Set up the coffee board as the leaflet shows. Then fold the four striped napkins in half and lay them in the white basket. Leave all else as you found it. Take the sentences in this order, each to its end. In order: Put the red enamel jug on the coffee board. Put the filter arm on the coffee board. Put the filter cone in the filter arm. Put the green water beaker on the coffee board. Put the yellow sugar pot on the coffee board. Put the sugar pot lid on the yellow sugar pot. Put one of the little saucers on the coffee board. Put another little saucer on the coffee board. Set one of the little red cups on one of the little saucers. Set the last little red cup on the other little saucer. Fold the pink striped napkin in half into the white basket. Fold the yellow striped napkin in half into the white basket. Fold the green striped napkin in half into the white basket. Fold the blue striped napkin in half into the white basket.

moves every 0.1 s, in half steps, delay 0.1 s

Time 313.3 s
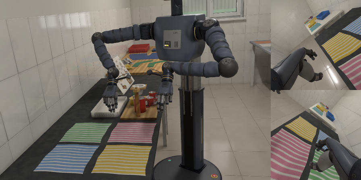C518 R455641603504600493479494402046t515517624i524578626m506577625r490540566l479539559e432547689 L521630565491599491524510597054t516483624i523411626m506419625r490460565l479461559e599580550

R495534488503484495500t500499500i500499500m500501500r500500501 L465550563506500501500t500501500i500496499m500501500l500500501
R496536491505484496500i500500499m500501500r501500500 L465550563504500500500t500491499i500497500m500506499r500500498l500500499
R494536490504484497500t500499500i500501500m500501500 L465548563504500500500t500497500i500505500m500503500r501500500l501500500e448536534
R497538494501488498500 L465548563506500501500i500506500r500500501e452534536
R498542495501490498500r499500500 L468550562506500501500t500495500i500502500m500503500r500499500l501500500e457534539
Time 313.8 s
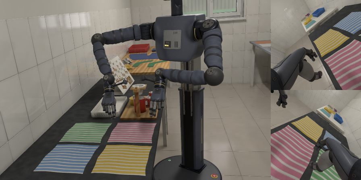C518 R454649600508600496492497400047t515516624i524578625m506578625r491540566l479539559e433548683 L513642581491600496524506597050t515483624i523414626m506421625r490460565l479461559e588589558

R499544497501494498500 L471554555504500500500t500499500i500502500m500502500r499500500
R499546497 L477558544t500501500i500504500
R500546500500498500500 L486564527502502501500
R501542498 L494566512502502501500i500505500
R501536498 L498560504502500501500t500498500i500501500m500501500e499514515
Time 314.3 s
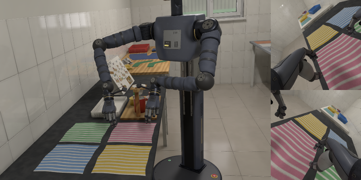C518 R454662600509600497497497400047t515516624i524578626m506578625r490540566l479539559e435556679 L507657592491600499524503597048t515483624i523419626m506423625r490460566l479461559e580598568

R502530501 L499548502t501489498i500504499m500505499r500500498l500500499
R502520501 L500534500t500501500i500502500m500499500r501500500l500500501
R500512500 L499522502t500504500m500498500r500500501l500500501
L500510500r500500501
hold
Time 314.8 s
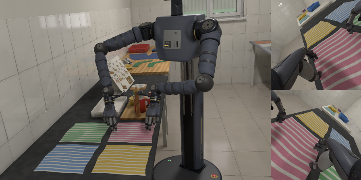C518 R454668600509600497496497400047t515516624i524578626m506578625r490540566l479539559e436563679 L506667593491600499524503597045t515483624i523422626m506423625r490460566l479461560e580601571

hold
hold
R500506500 L500504500
R500510500 L500508500
R502512501 L500512500
R500512500 L500514500
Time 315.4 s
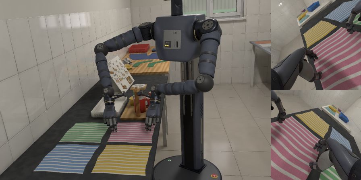C518 R454669600509600497496497400047t515516624i524578626m506578625r490540566l479539559e437564679 L506669592491600499524503597046t515484624i523422626m506423625r490460566l479461560e580601572

R500512500 L500512500
R500510500 L500510500
R500508500 L500508500
R500506500 L500506500
hold
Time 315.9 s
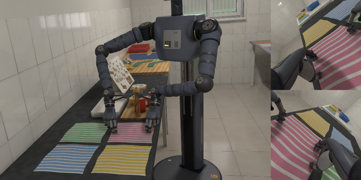C518 R454672600509600497497497400047t515516624i524578626m506578625r490540566l479539559e437566678 L506672592491600499524503597046t515484624i523422626m506423625r490460566l479461560e580602573

hold
hold
R500502500 L500502500
R500504500 L500504500
R500504500
hold
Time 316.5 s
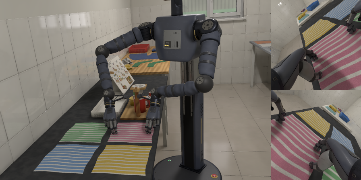C518 R454672600509600497496497400047t515516624i524578626m506578625r490540566l479539559e438567678 L506672592491600499524503597046t515484624i523422626m506423625r490460566l479461560e580603573

hold
R500504500 L500502500
Lt500499500
Rt500507499i500497499m500497499r500500499 L500502500t500495500i500503500m500502500l500500499
Rt501513498i499494499m500494498r500500497l500500498 L500502500t500498501i500502500l501500500
Rt501517497i499492499m500492498l501500497 Lt500494500i500503500m500502500l500500499
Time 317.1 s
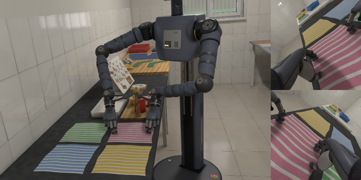C518 R454672600509600497496497400044t515517624i524576625m506576625r490540566l479539559e438567678 L506673593491600499524503597044t515483624i523424626m506424625r490460566l479461559e580603573

R501504498t501514498r500500497 Lt500499500i501500500l501500500
Rt499491502i501504501m500504502r500500502l500500502 Ll500500501
Rr500500502l500500502 Li500499500l500500501
Rt499486502m500507502r500500502
Rt499489501i500501500m500505501r500500501l500500501
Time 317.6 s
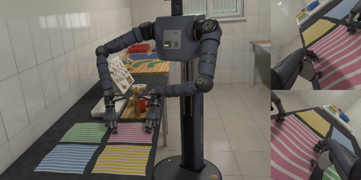C518 R455673599509600497496497400036t515524624i524575625m506574625r490540565l479539559e438568678 L506673593491600500524503597043t515483624i524424626m506425625r490460566l479461560e580603573

Rt500490501
R500500500t500490501 L500500500500500500500t500498500
Rt499491501
R500502500t499493500m501500500
Rm500498500
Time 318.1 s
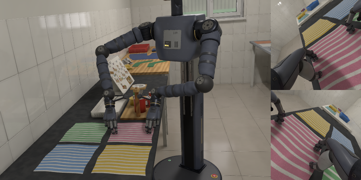C518 R454672599509600497496497400046t515516625i524575625m506578626r490540566l479539559e438567678 L506673593491600500524502597042t515482624i524424626m506425625r490460566l479461560e581603573

Rt500496500
Rt500498500 Lt500494500i500506500m500504501
R498504504 L499502497t500495500
R497504505t500499500 L497502496t500495500i500506500m500505500
Lt500495500i500506500m500506500
Rt499499500 Lt500494500i500506500m500506500
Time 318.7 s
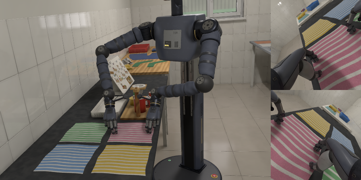C518 R454672600509600497497497400045t515516624i524575625m506576626r490540566l479539559e438567678 L506673592491600500524502597034t515479625i524431626m506429626r490460566l479461560e580603573

R499504502t499500501m500499499 Li500506500m500506500
L497504496t500492499i500506499m500506499
Lt500492499i500506499m500506499
R500506500t499499500 Lt501497499i500505500m500506500
Rt499499500 Li500504500m500505500
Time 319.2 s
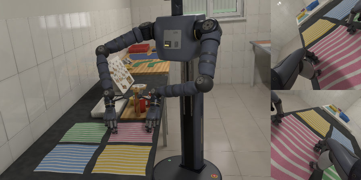C518 R454672600509600497496497400043t515518625i524575625m506575625r490540566l479539559e438567678 L506673593491600500524502597020t514475625i524441625m506439625r490460566l479461560e580603573

R500506500 L497502496i500504500m500505500
Li500505500m500505500
Rt499500500 Li500504500m500505500
Li500505500m500505500
R502506501 L498502504i500505500m500506500
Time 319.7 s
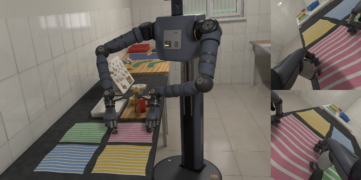C518 R455672600509600497496498400044t515517625i524575625m506575625r490540566l479539559e438567678 L506673592491600499524503597013t515474624i524447625m506445626r490460566l479461560e580603573

Li500505499m500506499
Rt500501500 L498504504i500504499m500507499
Lt500490499i499503499m499504498l500500499
Lt502478494i497508497m499509495r500500497l501500497
Rt501501500 Lt503467487i495514493m498514491
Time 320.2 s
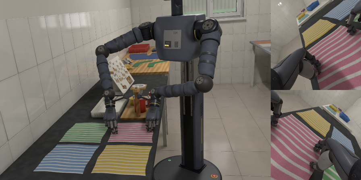C518 R455672600509600497496498400043t514517625i524575625m506575625r490540566l479539559e438567678 L506673592491600499524503597001t515469624i523454624m506452625r490460566l478461559e580603573

Lt503473488i495513493m498513492r500500497l501500497
Lm498510494r500500497l501500497
Lr500500497
Lt503476489m498510494r500500497l500500498
Lt503476489i496510495m499506495r500499497l500500498
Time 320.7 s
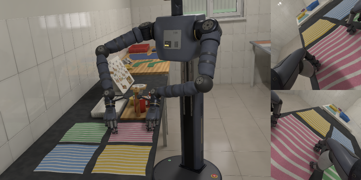C518 R455672600509600497496498400043t514518624i524575625m506575625r490540566l479539559e438567678 L506673592491600500524503597000t516460622i523455624m506458622r490460561l479461555e580603573

Rt501501500 Lt503475489l500500498
Rt502501499 Lt503476489r500499498l500499498
R500500500500500500500 Lt502486494i499508496m499503498r500499497l500499498
Lt500495498i501504498m500499500l500499498
Rt501500500 Lt499504500i502500500m500496502r500499497l500499498
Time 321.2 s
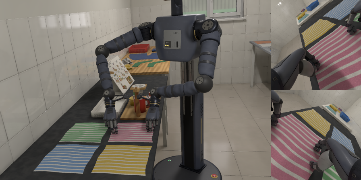C518 R455672600508600498497498400042t516519624i524575625m506575625r490540566l479539559e438567678 L505673592491600500524503597000t515458622i523452625m504456622r490459556l478460552e580603573

Rt499500501 Lt499506501i501498500m501495502r499498499l500499499
Rt499500501m500500501 Lr499499502l500500501
Lt500501501i499504499m500503501r500500504l501500503
Lt500501501i500502500m501501501r500502511l501502509
Rt499499500 Lt500500501m501501501r500502509
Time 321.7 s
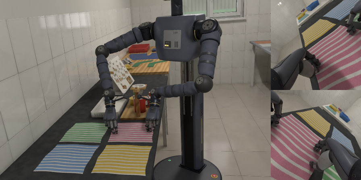C518 R455672600509600497496498400042t515519624i524575625m506575626r490540566l479539559e438567678 L505673592491600499524503597000t515464623i524452625m505453625r490458558l478459553e580603573

Lt500499501
Lt500498501
Lt500496500i500499500
Lt500495500
Lt500494500
R498500499t499497500i500502500m500503500 L500500500t501500500i501489502m500487501
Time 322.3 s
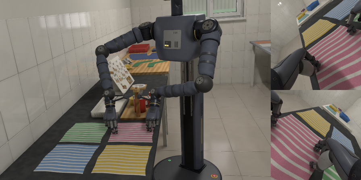C518 R455672600509600497496498400043t515518624i524575625m506575626r490540566l479539559e438567678 L506673592491600500524503597000t514463625i523455624m506453625r490460566l479461559e580603573

R499496497 L503496499i502489502m500486500
R500490496t500493500i500505500m500505500 L503490499503500499500t501499499i502492501m500492500
R502488496t500487500i500513500m500512500 L500488500t500508500i500487501m500491500
R501490498t501481500i500520500m500519500 L500490500t500516500i501479500m500486500
Rt500483500i500515500m500518500 Lt500524500i500475499m500482500
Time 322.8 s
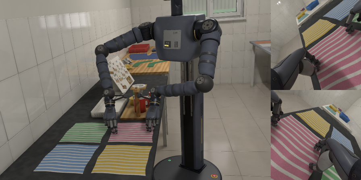C518 R455671599509600497496498400057t515510625i524582626m506582626r490540566l479539559e437566678 L506671592491600501524501597006t515464624i524446627m506440625r490460566l479461559e580602573

Ri500510500 Lt500526500i499477499m500479500
Lt500526500i499473499m500476500
Lt500518500m500478500
Lt500512499i500487499
Li500494500
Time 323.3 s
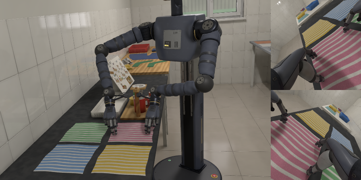C518 R455670599509600497496498400092t514493625i524600626m506600626r490540566l479539559e437565678 L506670592491600501524501597081t515501625i523406626m506405626r490460566l479461559e581602572

hold
hold
hold
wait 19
R500502500 L500504500
R500506500 L500506500
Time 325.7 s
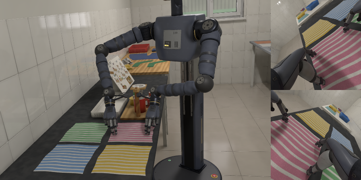C518 R455670599509600497496498400092t514493625i524600626m506600626r490540566l479539559e437565678 L506670592491600501524501597092t515506624i523399626m506400626r490460566l479461559e581602572

R500508500 L500508500
R500508500 L500508500
R500506500 L500508500
R500504500 L500506500
R500504500
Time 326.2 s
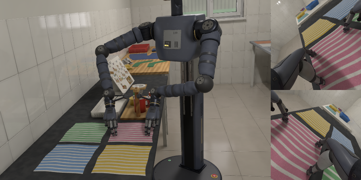C518 R455672599509600497496498400092t514493625i524600626m506600626r490540566l479539559e438567678 L506672592491600501524501597092t515506624i523399626m506400626r490460566l479461559e581603573

L502502501
hold
Rt501500500
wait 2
Rt500501500 Lt500498501
Rt500509502i500497501m500496500r500501499l500501499 Lt500493501i500502500m500503500r500500499l500500499
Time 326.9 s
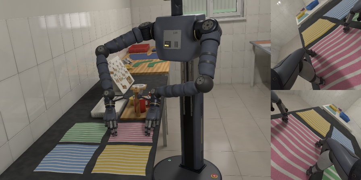C518 R454672599509600497497498400092t515493624i524600626m506600626r490540566l479539559e438567677 L506673592491600501524502597092t515506624i523399626m507399625r490460566l479461559e581603573

Rt501517503i499493502m500492500r500500497l501500497 Lt500488502i500505501m500505500r500500497l500500497
Rt501521503i499491502m500490500l501501497 Lt500483502i500507502m500508501
R501502498t501518502r500500497 Lt500487501i500506501m500506500r500500497l501499497
R500502496500500500500t500513501i500497500r500500497l501500498 Lt500493500i500502500m500503500r500500497
R501504494t500491498i501507498m500508500r500500502l500499503 Lt500498500i500499499l501499498
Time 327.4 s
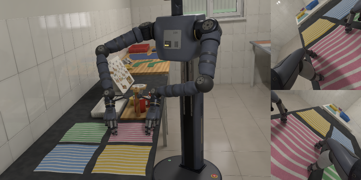C518 R455672600509600498496498400072t515504627i523591628m506590626r490540562l479540556e438566677 L506673593491600501524501597073t515495626i523407627m507406626r490460562l479460556e581603573

Rt500487497r500501504l500499503 Lt500500499m500499500r500500497l500500498
Ri501504498m500505500r500500504l500500503 Lt500500499l500500498
Rt501499500i500502500m500495500r500500501 L499502497t500502499i500499499m500498500r500500501l500500501
Rt500511502i500498501m500492500r500500498l500501498 Lt500505499i500498499m500496500l500500503
Rt500516502i499496501m500490499r500500497 Lt500507499r500499505l500501503
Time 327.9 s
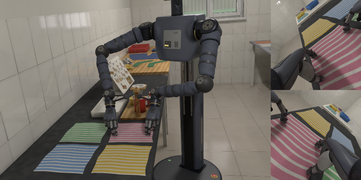C518 R455672599508600498496498400086t515495625i524598626m506594626r490540566l479539559e438567677 L506673593491600501524501597075t515497625i523405626m507407625r490460560l479460554e581603573

Ri499495501r500500497l501500497 Lt500507500
Rt500510501i500497500m500495500r500500497l501501498 Lt500504500m499497500r500499503l500500502
Rt500506500i500500499m500499500r500500497l501501498 Lt500501500m499497500r500500502l500500502
Rt501494498i501504498m500511500r500501503l500500502 Lt500499500
Rt501495498i500503498m500511500l499499502 Li500501500m500499500l501501502
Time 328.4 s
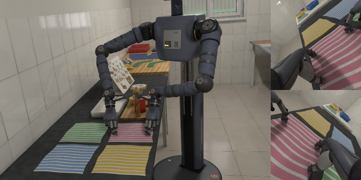C518 R455672600509600498496499400073t515502625i523593627m506585625r490540561l479540555e438566677 L506673593491600501524501597085t515504624i523404625m506404625r490459566l478461558e581603573

Rt501495498i500501499m500511500l500500502 Lt500496500i500502500m500502500l501500501
Rt500497499m500508500r500500502l500500502 Lt500491501i500504501m500505500r500500498l500500499
Rt499500500 Lt500488501i500506501m500507500r500500497l501500497
Rt499501501r500499501 Lt500492501l501500497
Rt500502501m500502501 Lt500496500i500502500m500502500r500500497l501499497
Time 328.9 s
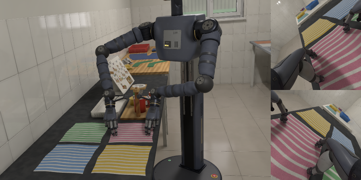C518 R455673599508600498496498400085t515497624i523595625m506597625r490541566l478540559e438567677 L506673593491600501524501597072t515496625i523409626m506409625r490459564l479461557e581603573

Rt500503501i500499501m500500501l500499501 Lt500498500l500500498
Rt500508501i500496501m500496501r500500499l500499500 Lt500500499i500499499m500499500r499500500l500500501
Rt500514501i500493501m500493500r500500497l501500498 Lt500503499i500497499m500498500r500500502
Rt501521500i500490500m500489499 Lt500504499m500497500r500500504
Rt501520499i500492500m500490499r500500497l501501497 Lm500496500r500500502l500500502
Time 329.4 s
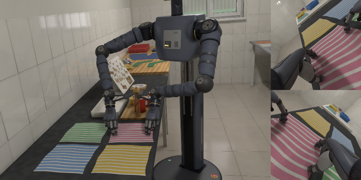C518 R455672599508600498496498400073t515504625i523589626m506594625r490540564l479539558e438567677 L506673592491600501524501597073t515497624i523409625m506410625r490460563l479461557e581603573

R501502498t500515499i500495500m500493500r500500497 Lt500502500i500499500m500496500r500500502
Rt499488499i500509499m500506500r500500502l500500502 Ll500500502
Rt499480499r500500502l500499503
Rt499479498m500506500
Rt500486498r500500502l500500502 Lm500498501
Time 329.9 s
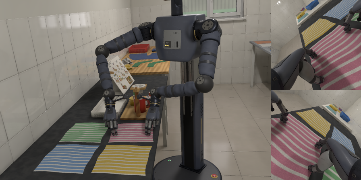C518 R455673599509600498496498400079t515499624i523593625m506592625r490540564l479539559e438567677 L506673592491600501524501597078t515500624i523407625m506407625r490460566l479461559e581603573

Rt500495499l500500501
R500500500t500504501 L500500500
Rt500507501i500499500m500499500 Lt500498500i500501500m501500500
Rt500511502i500495501m500496500l500500499 L498502499500500500500t500493501i500503501m500503500r500500499
R500502500t500507500i500495500l501500500 Lt500486501i500507501m500507500r500500497l500500498
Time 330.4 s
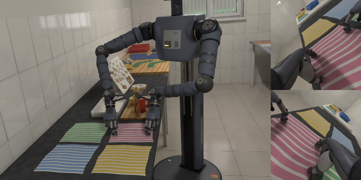C518 R455673599508600498496498400077t515500624i523592625m506592625r491540566l479539559e438567677 L506673592491600500524502597075t515498624i523408626m506407625r490460566l479461559e580603573

Rt501510501i500495500m500495500 L497502501t501477499i500511500m500511499
R502502501t501522499i500490500m500490499r500500497l500500498 Lt502471497i499513499m500514498r500500497l501500497
Rt502529498i499487500m500486499l500500497 Lt502476496i499512499m500512498r500500497
Rt501522498i500491499m500491499r500500497 Lt500487497i500511499m500511499r500500497l501499498
Rt500488500i501508500m500508501r500500502l500500502 Lt499498500i500508499m500508500r500500497l500499498
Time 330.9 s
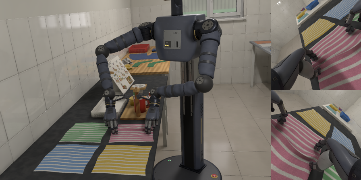C518 R455673600509600498496499400041t516522624i523578625m506579624r491540563l479539557e438567677 L505673593491600501524502597029t517468622i523425625m506424624r490460561l479461556e580603574

Rt499476500l500500502 Lt499503502r500500497l500500498
Rt499475500 Lt499504502i501502500m500502501l500500498
Rt499482499i500503500l500500501 Lt500504501r500499498l500499498
Rt499490499 Lm500501501r499498500l500499500
Rt500503500m500502501 Lr499499502l500500501
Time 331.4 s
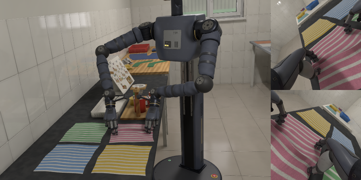C518 R455673599508600498496498400076t515497624i524588626m506587625r491540566l479539559e438567677 L505673592491600500524502597026t515471623i524431625m506429625r490459558l479459553e580603574

R500500500t500508501 L500500500t500502500r500500503l500501502
Rt500508501m500503501 Lr500501503l501501503
Lt500503501i500499501m500501500l501500502
R501502498 L500502500t500508501i500494501m500495500r500500502l500500502
R499504497t500502500 L500504500r500500502l500500502
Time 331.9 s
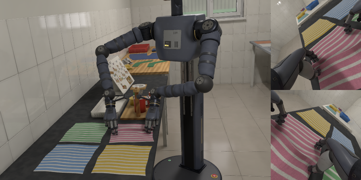C518 R455672600508600498496498400070t515504625i524588626m506588626r491540566l479539560e438567678 L505673592491600500524502597030t515474624i524430625m506429625r490459562l479460556e580603573

Rm500503500 Lt500514500i500488500m500488500r500499503
Lt500515500m500489500r500500502l500500502
Rt500503500 L498504499t499515500m500489501r500500502
Lt499512500
Rm500504500 Lt500511500m500497501r500501501l501501501
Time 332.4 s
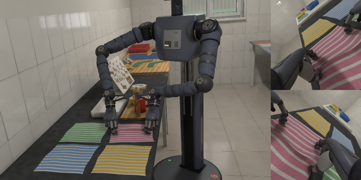C518 R455672599508600498496498400069t515504624i524588626m506588625r491540566l479539560e438567677 L505673592491600501524502597056t515488624i524417626m506417625r490459565l478460559e580603574

Lt500507500
Rt501503500
Lt500497500i500501500m501500500
Rt501504500 Lt500489500i500504500m500503500r500500499l500500499
Rm499502501 Lt501483499i499506499m500506499r500500497l500500497
Lt501482499i499506499m500507499l501500497
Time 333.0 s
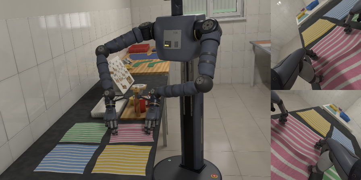C518 R455673600508600498496498400069t515505624i524588626m507589625r491540566l479539560e438567677 L505673592491600500524502597062t515494624i524419626m506416625r490460566l479461559e580603574

Rt500503500 Lt501488499i500505499m500506499r500500497
Lt500494500i500503500m500504500r500500497l501499497
Lt500498500
Li500501501r500499497
Lt500499500r500499499l500499499
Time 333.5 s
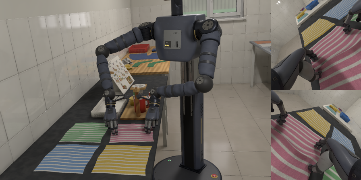C518 R455672599508600498497498400067t515507624i524588626m506588625r491540566l479539560e438567677 L505673593491600501524501597041t516481624i523426625m506425624r490460561l479460555e580603574

Rt500500501 Ll500500501
Lt500500501m500501501r500500502
R500504500 Ll500501502
R500504500m500502500 Lr500500503l500500502
Rt500500499 L501504498i500501500m500501500l500500502
Rt500499499m501502500
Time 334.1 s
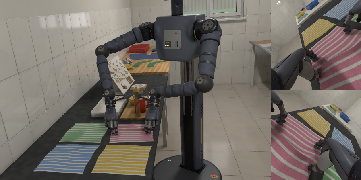C518 R455672599508600498496498400067t515507625i524588626m506589625r491540566l479539560e438567677 L505673592491600501524501597041t516482625i523427625m506426625r491459563l479460557e580603573

Lr500500501l500500501
Lt500499500
Rt499499500 Lr500500501l500500501
hold
Rm500501501
Rt499498500
hold
Rt500499500
Lr500500501
Rm500502500
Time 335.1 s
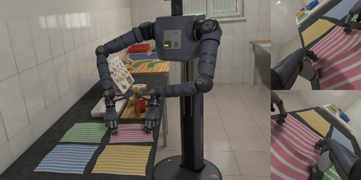C518 R455672599508600497496498400069t515505624i524588626m506589626r491540566l479539560e438567678 L505673592491600501524501597040t516482625i523427625m506426625r491459565l478460558e580603573

hold
Rt500501500
hold
hold
hold
Rm500501500
hold
hold
hold
hold
Rm501500500
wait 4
Rt500500501
Rm500500501
hold
Lt499501500i500497500m500498500l501501501
Rm499500500 Lt499504500i500494500m500495500
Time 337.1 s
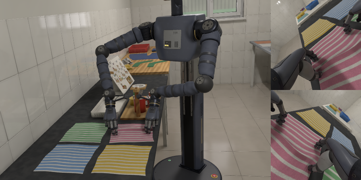C518 R455672599508600498496498400068t515505625i524588626m507589626r491540566l479539560e438567677 L505673592491600501524501597040t516482625i523427625m506426625r491459565l478460558e580603573

Lt499505500i500493500m500494500r500500501
Lt499506500m500495500
Rt501500499 Lt499506500
Lt499507500
hold
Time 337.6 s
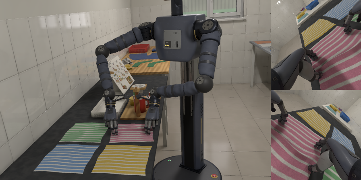C518 R455672599508600498496498400069t515505625i524588626m506588625r491540566l479539560e438567677 L505673592491600501524501597049t516484624i523420625m506420625r491459566l479461559e580603573

Lt499507500
Lt499507500
hold
Lt499506500
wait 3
Rt500501500
Lm500499501
Lt500504500
Rm501500500
